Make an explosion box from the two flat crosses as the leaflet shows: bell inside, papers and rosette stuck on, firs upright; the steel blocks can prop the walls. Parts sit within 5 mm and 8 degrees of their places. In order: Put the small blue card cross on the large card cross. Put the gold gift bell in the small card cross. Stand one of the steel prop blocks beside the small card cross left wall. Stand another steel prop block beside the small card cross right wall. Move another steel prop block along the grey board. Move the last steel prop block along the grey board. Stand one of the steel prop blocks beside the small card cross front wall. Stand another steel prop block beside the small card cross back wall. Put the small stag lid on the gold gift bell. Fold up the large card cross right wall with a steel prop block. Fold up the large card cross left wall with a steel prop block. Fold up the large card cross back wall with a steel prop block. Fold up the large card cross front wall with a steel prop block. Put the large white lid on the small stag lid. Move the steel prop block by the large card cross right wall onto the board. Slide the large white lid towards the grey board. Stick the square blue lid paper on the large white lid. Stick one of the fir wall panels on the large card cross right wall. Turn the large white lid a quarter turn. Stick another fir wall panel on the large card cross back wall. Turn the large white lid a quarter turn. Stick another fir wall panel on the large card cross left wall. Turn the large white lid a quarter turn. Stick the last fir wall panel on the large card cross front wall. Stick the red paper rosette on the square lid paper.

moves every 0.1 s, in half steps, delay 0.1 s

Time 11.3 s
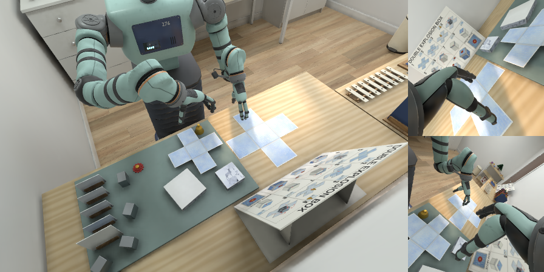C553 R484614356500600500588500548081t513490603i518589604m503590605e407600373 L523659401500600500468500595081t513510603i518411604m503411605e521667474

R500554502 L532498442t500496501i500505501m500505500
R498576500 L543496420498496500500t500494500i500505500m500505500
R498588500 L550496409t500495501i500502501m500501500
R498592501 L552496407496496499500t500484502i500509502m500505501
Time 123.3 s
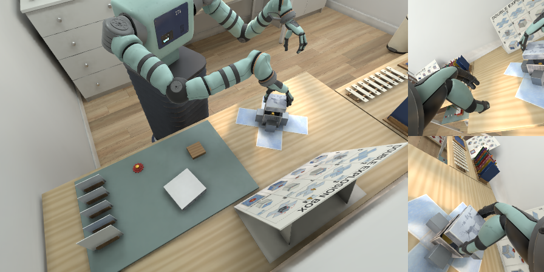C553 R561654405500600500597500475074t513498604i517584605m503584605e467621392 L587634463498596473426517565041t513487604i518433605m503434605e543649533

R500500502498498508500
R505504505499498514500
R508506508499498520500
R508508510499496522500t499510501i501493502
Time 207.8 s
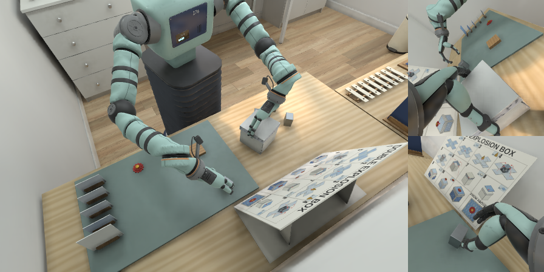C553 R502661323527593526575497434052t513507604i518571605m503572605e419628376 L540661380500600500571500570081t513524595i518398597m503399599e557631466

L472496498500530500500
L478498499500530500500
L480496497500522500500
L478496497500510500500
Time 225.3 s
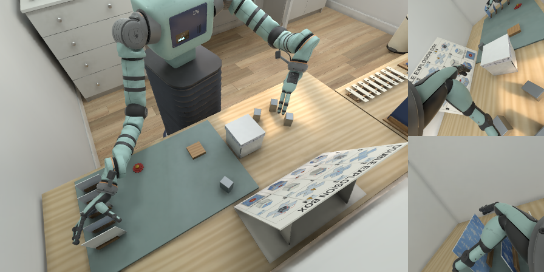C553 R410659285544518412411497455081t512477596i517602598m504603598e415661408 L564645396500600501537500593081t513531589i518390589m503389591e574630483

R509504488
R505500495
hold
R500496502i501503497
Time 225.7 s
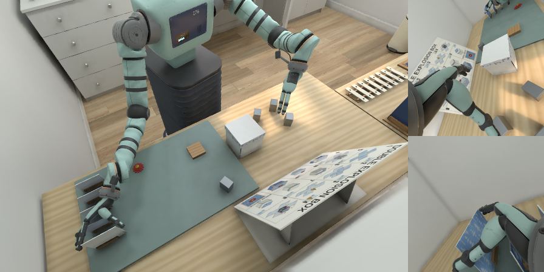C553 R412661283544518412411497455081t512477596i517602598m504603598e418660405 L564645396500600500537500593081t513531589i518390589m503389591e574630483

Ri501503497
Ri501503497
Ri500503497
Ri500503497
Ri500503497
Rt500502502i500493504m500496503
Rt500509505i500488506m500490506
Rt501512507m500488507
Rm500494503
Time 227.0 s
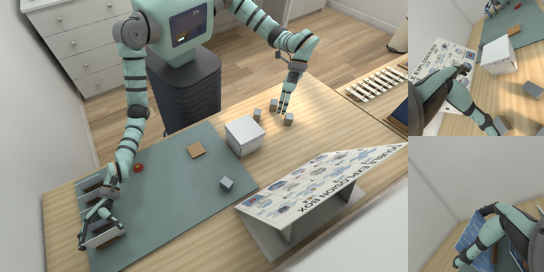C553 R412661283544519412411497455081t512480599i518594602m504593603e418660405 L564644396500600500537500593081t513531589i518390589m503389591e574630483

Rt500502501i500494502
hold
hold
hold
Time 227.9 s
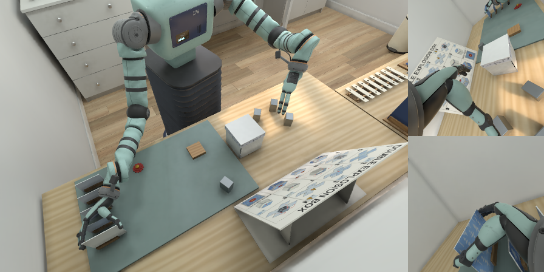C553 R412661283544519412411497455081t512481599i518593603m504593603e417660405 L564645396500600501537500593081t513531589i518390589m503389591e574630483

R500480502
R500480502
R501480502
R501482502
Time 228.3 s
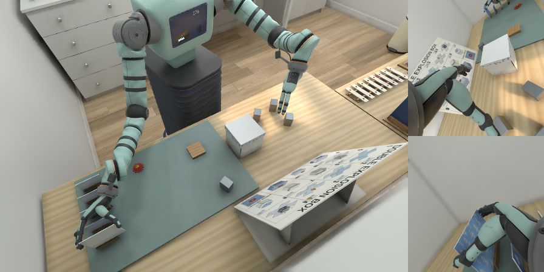C553 R412657283544519412411497455081t512481599i518592603m504593603e416660405 L564644396500600501537500593081t513531589i518390589m503389591e574630483

R500484502e489496495
R500488502e488498497
Re499498498
hold
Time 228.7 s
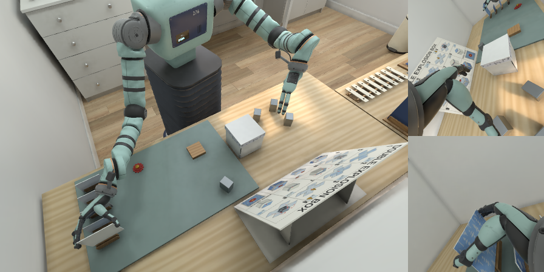C553 R412655283544519412411497455081t512481599i518592603m504593603e414659405 L564645396500600501537500593081t513531589i518390589m503389591e574630483

hold
hold
R516488512
R535480525t501502501i499496502
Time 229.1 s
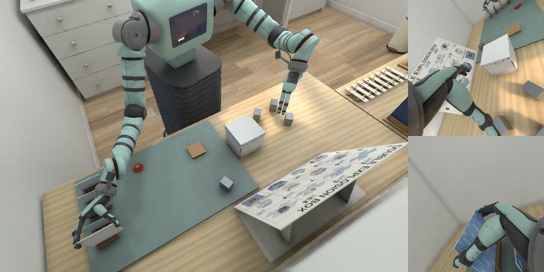C553 R412655283544519412411497455081t512481599i518592603m504593603e414659405 L564645396500600501537500593081t513531589i518390589m503389591e574630483

R559476536
R578474545
R586470553t500503501i500496502m500498502
R588466555502498500500e557514536
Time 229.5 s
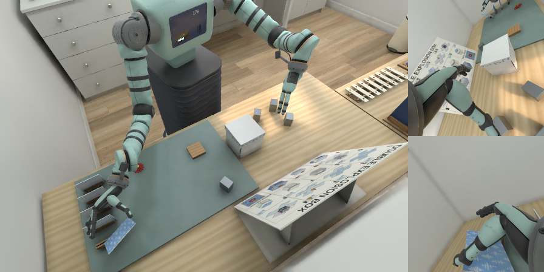C553 R424651290544519412411497455081t513483599i518589604m504593603e424663410 L564644396500600501537500593081t513531589i518390589m503389591e574630483

R573472550507488504500t500505503i500501500m500498502e509510525
R557482546516476510500i500503499e458508511
R561488555523466518500e447506506
R549494544517472514500t500501500i500499500m500499500
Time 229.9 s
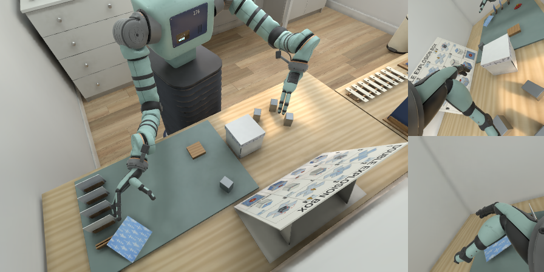C553 R440646301550526418415497447081t513486602i518589604m504591605e427666416 L564645396500600500537500593081t513531589i518390589m503389591e574630483

R522496520507486506500t500502501i500501500
hold
Rt500501501
R498494501t500497498i500504498m500504498
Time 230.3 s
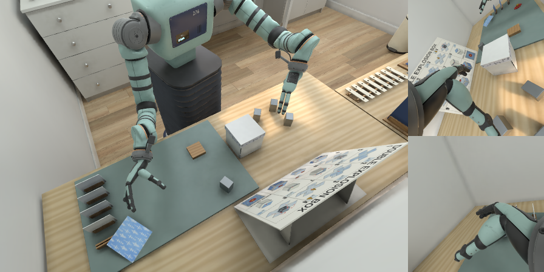C553 R447646306558536427422497437081t513488603i518590604m504590605e423666417 L564645396500600500537500593081t513531589i518390589m503389591e574630483

R487486495t500490495i500509495m500510495
R478480487503500503500t502487493i500512493m500512493
R477482482521494517500i500509494
R479486483535488533500t500495496
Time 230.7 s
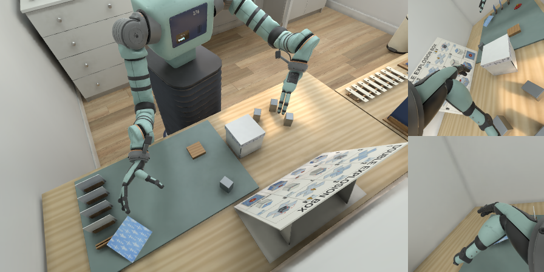C553 R445644305558537427423497437081t514481599i518597600m504598601e421665415 L564644396500600500537500593081t513531589i518390589m503389591e574630483

R479488483540486540500t498499498
R478488480541486542500
R474486478541486544500e502442422
R471488475541486546500e501436426
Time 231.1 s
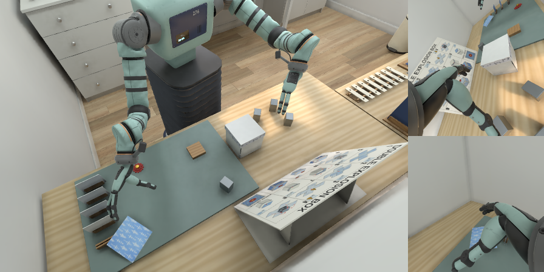C553 R440644301549570448430496429081t513477596i518602596m504602598e419657400 L564645396500600500537500593081t513531589i518390589m503389591e574630483

R469490472539486546500
R473492473536486547500
R477494476534486549500
R478498479531486550500
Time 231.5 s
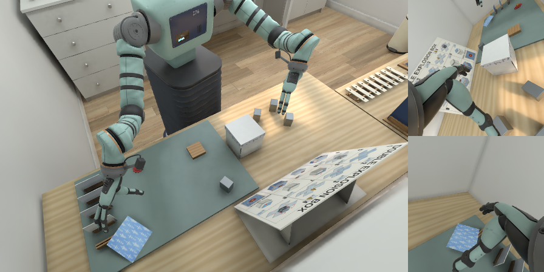C553 R433643295524595477440496420081t512477596i518602596m504602597e420643385 L564645396500600500537500593081t513531589i518390589m503389591e574630483

R482502481529486550500
R484508482528486549500
R478528480522488540500
R473554482513492525500
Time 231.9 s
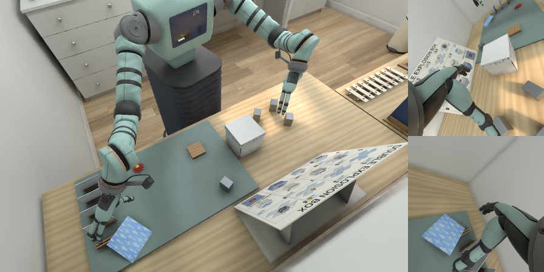C553 R427645291487599502451496413081t512477596i518602596m504602597e422630377 L564645396500600500537500593081t513531589i518390589m503389591e574630483

R480578489505496513500
R492592498
R500574502
R501546502
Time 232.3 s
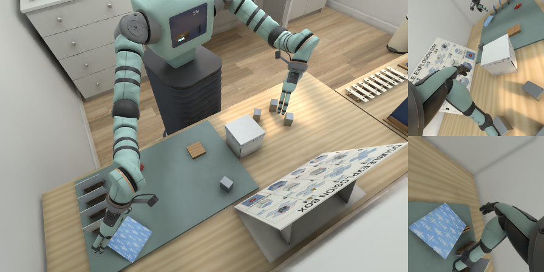C553 R423662288474596509454496411081t512477596i518602596m504602597e422628376 L564645396500600500537500593081t513531589i518390589m503389591e574630483

R501522504
hold
R501496504
hold
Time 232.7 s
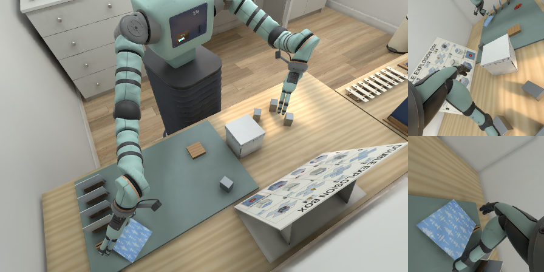C553 R423669288474596508454495411081t512477596i518602596m504602597e422630377 L564645396500600500537500593081t513531589i518390589m503389591e574630483

hold
R495512505498500500500
R488528506
R488530507499502498500
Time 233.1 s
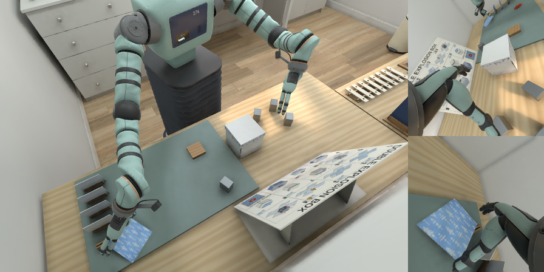C553 R422671288474596508454495411081t512477596i518602596m504602597e422630377 L564645396500600501537500593081t513531589i518390589m503389591e574630483

R490524508
R492518506498500500500
R495514505
R497506503
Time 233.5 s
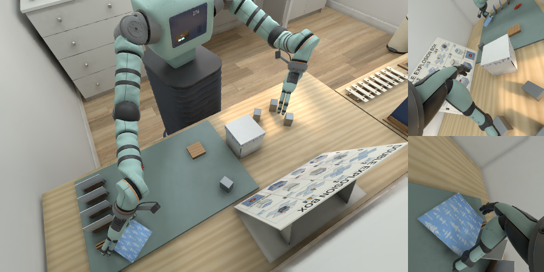C553 R420677288475597507454495411081t512477596i518602596m504602597e420632378 L564644396500600501537500593081t513531589i518390589m503389591e574630483

R499500504
hold
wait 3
Rt501502502i500497502m500497502
Rt501508505i500491505m500491505
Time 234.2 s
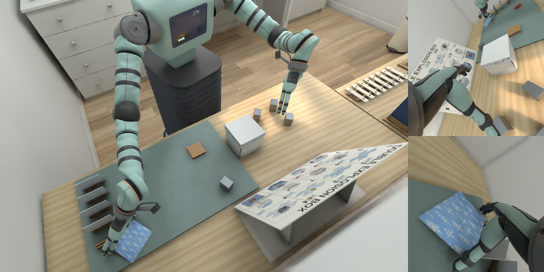C553 R420678288475597507454495411081t512477596i518602596m504602598e420633378 L564645396500600501537500593081t513531589i518390589m503389591e574630483

Rt500512507i500488507m500488507
Rt500508505i500495503m500499501
Rt500501500i500500499m500502499
Rt500500499m500503497
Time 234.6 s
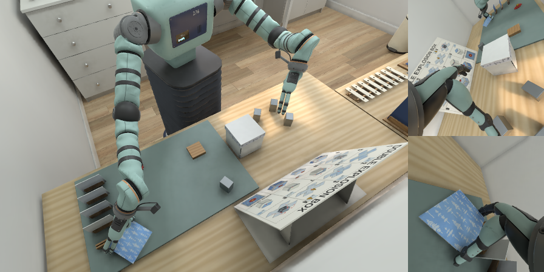C553 R420678288475597507454494411081t513483601i518595601m504596602e420633378 L564644396500600500537500593081t513531589i518390589m503389591e574630483

Rt500502501i500492504m500494503
Rt500506502
Rt500507503i500493504
hold
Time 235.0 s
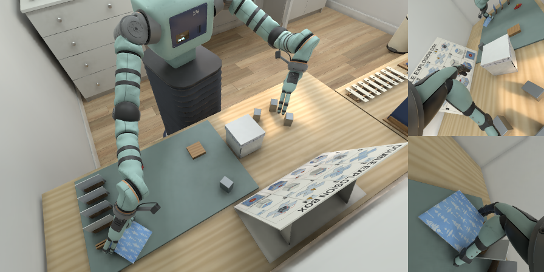C553 R420678288475597507454494411081t513483600i518594602m504593604e420633378 L564645396500600501537500593081t513531589i518390589m503389591e574630483

hold
R499494504t501507502
R499488504m500498500
R499484504
R501482504
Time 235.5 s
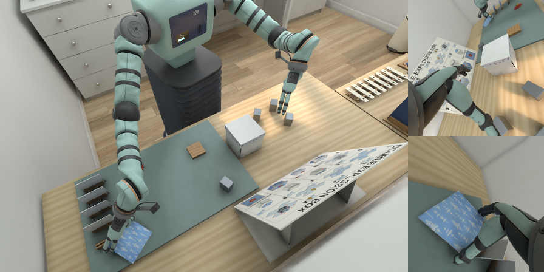C553 R420677288475597507454494411081t513484601i518594602m504594604e420633378 L564645396500600501537500593081t513531589i518390589m503389591e574630483

R501478504
R499474504e495492495
R499474504
R501476504
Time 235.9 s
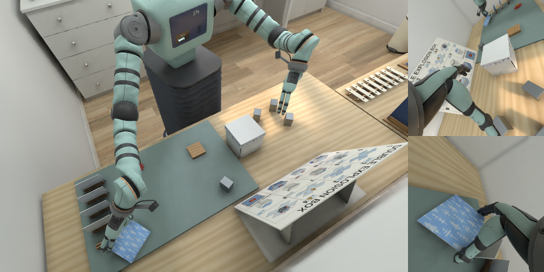C553 R420673288475597507454494411081t514485601i518594602m504594603e419632378 L564645396500600501537500593081t513531589i518390589m503389591e574630483

R501482504
Rt498504502m500496501
hold
hold
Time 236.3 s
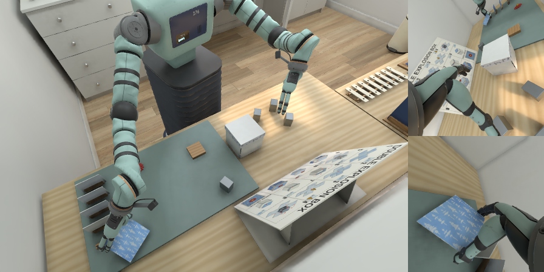C553 R420671288475597507454494411081t513484601i518594602m504594603e418632378 L564644396500600500537500593081t513531589i518390589m503389591e574630483

hold
Rt501507502i499496501
R500494502
R500484502
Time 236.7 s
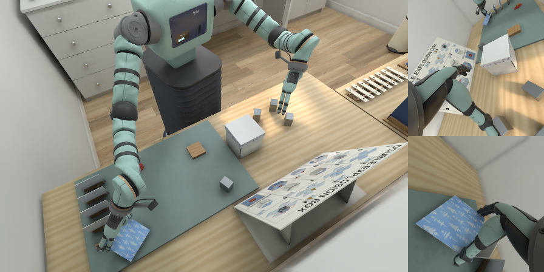C553 R420671288475597507454495411081t512483600i518593602m504593604e418632378 L564645396500600501537500593081t513531589i518390589m503389591e574630483

R501474504
R503470507
R506468508
R514468511
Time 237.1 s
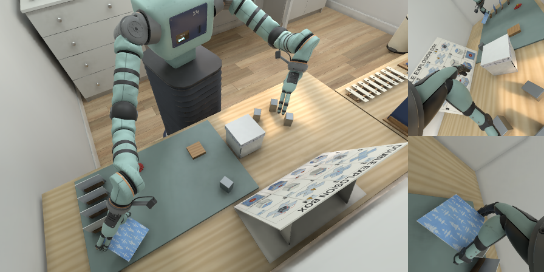C553 R420666289475597507454494411081t513484601i517594602m503593604e418632378 L564645396500600501537500593081t513531589i518390589m503389591e574630483

R521470515
R527474518
R528476519
R525478516
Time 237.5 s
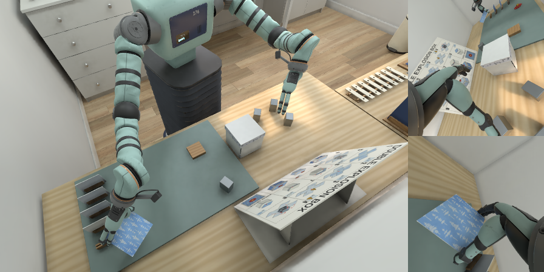C553 R425661291475597507454494411081t513484601i517594602m503593604e420633378 L564645396500600501537500593081t513531589i518390589m503389591e574630483

R519482515t499506502i500495502
R510488511
hold
hold
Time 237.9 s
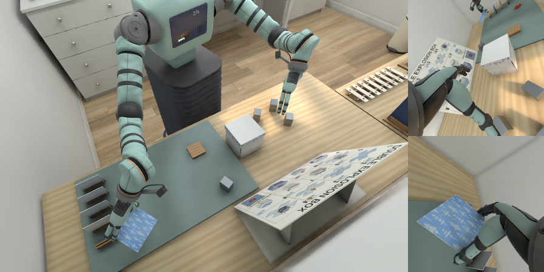C553 R428658293475597507454494411081t513484601i518594602m503593604e422634379 L564645396500600501537500593081t513531589i518390589m503389591e574630483

R500474502
R503452505
R518440519
R535438533500498500500
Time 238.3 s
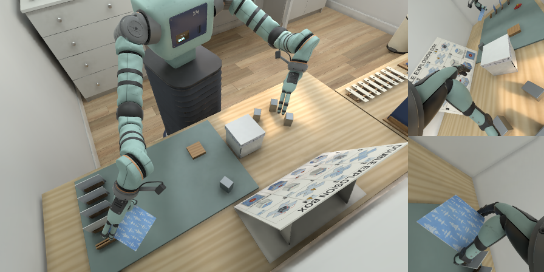C553 R429652294475597507454494411081t513484601i518594602m503593604e423633378 L564644396500600501537500593081t513531589i518390589m503389591e574630483

R547456544500488500500e521516509
R554480550500478500500e512530519
R561492557502474500500
R568494563502476500500
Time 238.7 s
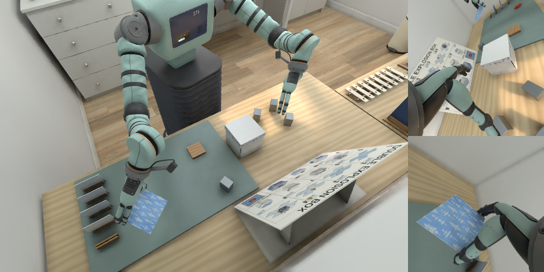C553 R440645303475597503464494407081t513484601i518594602m503593604e427637381 L564645396500600501537500593081t513531589i518390589m503389591e574630483

R571494566502478500500
R573494566502478500500
R573494566502478499500e538522529
R573494566502478499500
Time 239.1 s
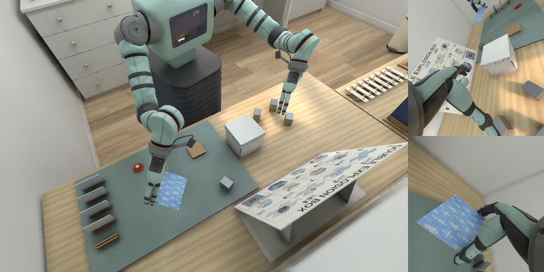C553 R456644316475597499481494402081t513484601i518594602m503593604e435645388 L564645396500600501537500593081t513531589i518390589m503389591e574630483

R571494566502478500500
R571496566502478500500
R573494564502478500500
R573494564502478500500e538510529
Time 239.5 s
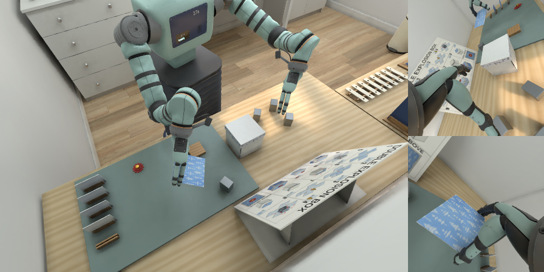C553 R471643330475597496498495400081t513484601i518594602m503593604e444650396 L564645396500600501537500593081t513531589i518390589m503389591e574630483

R571494566502478499500e533508528
R569494565502478499500
R570494563500478498500
R570494563500478500500
